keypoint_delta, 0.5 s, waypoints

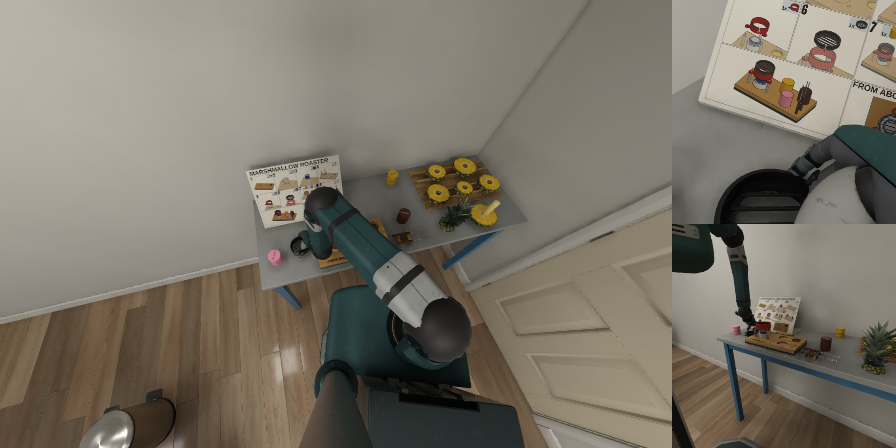R -173 992 434, -46 89 -6, -12 0 99, 63, tips 15 -8 124, 15 97 125, 6 44 73. Base. Camera 1871, 0 87 49, 100 0 0

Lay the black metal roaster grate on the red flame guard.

R506446499497500517501500485t501521503i501478501m500500494
